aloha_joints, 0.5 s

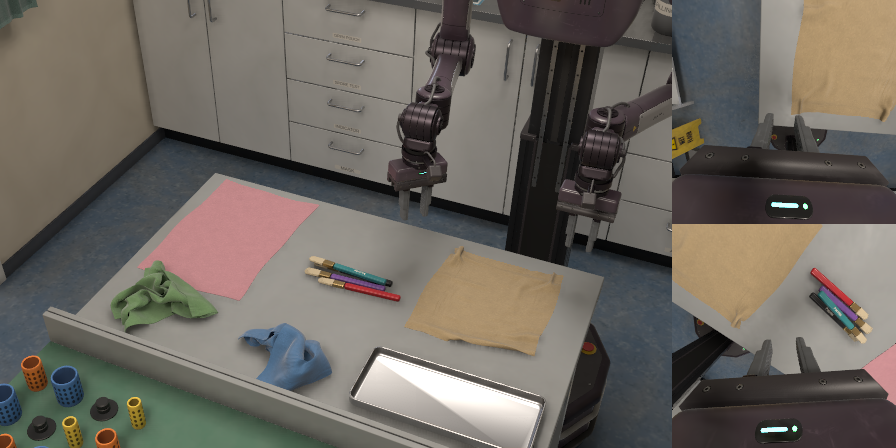R joints -10 3 -9 109 7 -95 -42, 405 -186 973, 7 0 -100, 70 -71 5, 34. L joints -17 11 -27 114 34 -88 -6, 348 145 957, 11 0 -99, 0 -100 0, 30. Torso joints 945. Base. Camera 1763 272 2069, -71 -33 -62, -42 91 -1
[-0.294, 0.199, -0.467, 1.994, 0.598, -1.540, -0.097, 0.27, -0.175, 0.056, -0.165, 1.901, 0.121, -1.656, -0.725, 0.31, 0.945, 0.000, 0.000, 0.000]

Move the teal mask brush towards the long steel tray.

[-0.311, 0.214, -0.477, 2.016, 0.604, -1.535, -0.090, 0.27, -0.199, 0.063, -0.168, 1.929, 0.123, -1.651, -0.721, 0.31, 0.945, 0.048, 0.000, 0.000]
